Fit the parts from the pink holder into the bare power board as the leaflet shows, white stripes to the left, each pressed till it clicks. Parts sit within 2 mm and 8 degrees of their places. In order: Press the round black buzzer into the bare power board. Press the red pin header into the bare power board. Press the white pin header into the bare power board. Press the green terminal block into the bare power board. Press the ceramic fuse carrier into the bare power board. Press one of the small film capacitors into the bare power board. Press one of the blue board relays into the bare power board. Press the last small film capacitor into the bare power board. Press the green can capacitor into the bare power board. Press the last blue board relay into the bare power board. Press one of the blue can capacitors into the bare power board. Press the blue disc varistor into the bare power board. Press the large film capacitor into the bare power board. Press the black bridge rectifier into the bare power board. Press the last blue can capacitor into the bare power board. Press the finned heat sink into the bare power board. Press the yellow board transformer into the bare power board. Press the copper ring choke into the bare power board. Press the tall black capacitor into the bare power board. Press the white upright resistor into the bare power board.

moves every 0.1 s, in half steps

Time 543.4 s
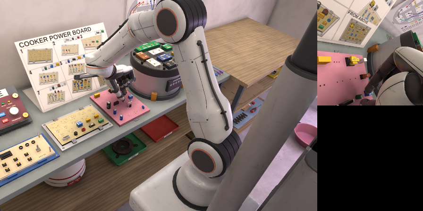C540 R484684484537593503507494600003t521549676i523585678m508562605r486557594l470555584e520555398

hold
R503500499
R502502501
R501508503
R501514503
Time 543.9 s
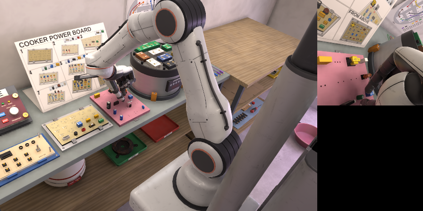C540 R483686485537593503507494600003t521549676i523585678m508562605r486557594l470555584e519555398

R502516501
R503512499
R503508499
hold
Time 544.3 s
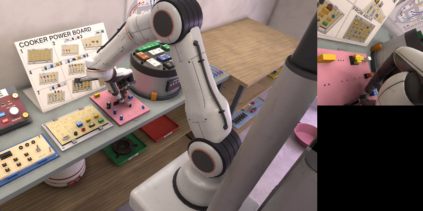C540 R484688485537593503508494600003t521549676i523585678m508562605r486557594l470555584e518557400

hold
Rt500502500i500497500
Rt500504500i500495500
Rt500504500i500494500
Rt500504500i501494500
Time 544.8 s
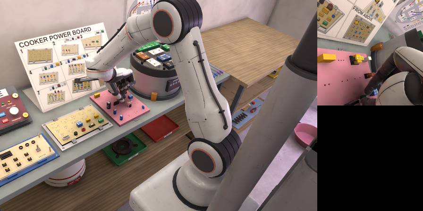C540 R484688485537593503507494600000t521551677i523581679m508562605r486557594l470555584e518557400

Rt500501500i500498499
Rt501506498i501493497m500500498r500501498l500500499
Rt501512496i502487495m501500495r500500496l501500496
Rt502516494i503484494r500500496
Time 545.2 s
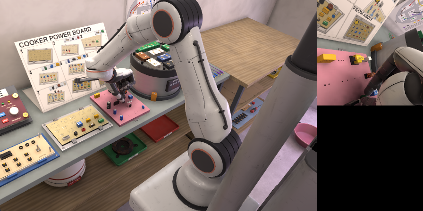C540 R484689485537593503507494600000t521552676i523578678m509562603r486557592l470555583e518557400

Rm500500495r500500496l501501496
Rm500500496r500500496l501501496
Rm500500496r500501496
Rm500500496r500501496l500501497
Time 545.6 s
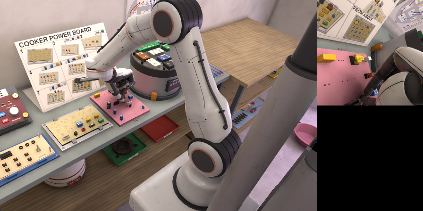C540 R484688485537593503507494600000t522553676i523578678m509562597r486557587l470556578e518557400

Ri502485495m500500496r500501496l500501497
Rm500500496r500501496l500501497
R501490498m500500496r500501496l500501497
R503476499
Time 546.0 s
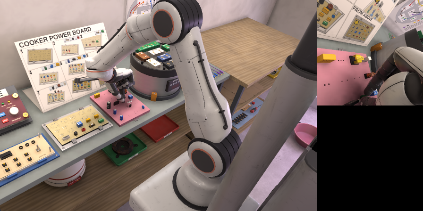C540 R484688485537593503507494600000t522553676i523578678m509563592r486558582l470558574e518556399

R503458499t502516495m500501497r499502498l500501498
R502448501
R497456497500504500500
R491470490500508500500r500502499l500501500
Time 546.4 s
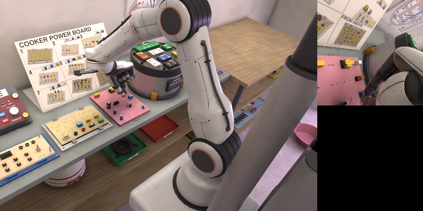C540 R483679484537593503509494599000t522553676i523578678m509564590r486560580l469559572e522553396

R482486478498516499500
R474494471498522499500
R467498462498530499500
R463498456499534497500
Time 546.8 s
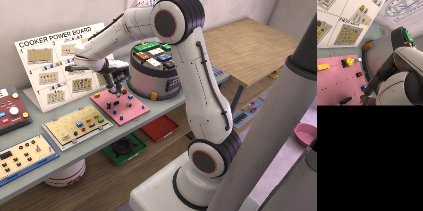C540 R478677478537593496524494597000t522553676i523578678m509564590r486561579l469560572e517555396

R460500453498536499500
R460500453498536499500
R462500454496536499500
R462500454496536500500
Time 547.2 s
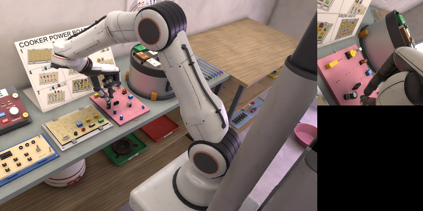C540 R469677468535593486549495587000t522553676i523578678m509564590r486561579l469560572e508562397

R462500454497534501500
R463500456498534499500
R462500454496536500500
R462500454496536500500
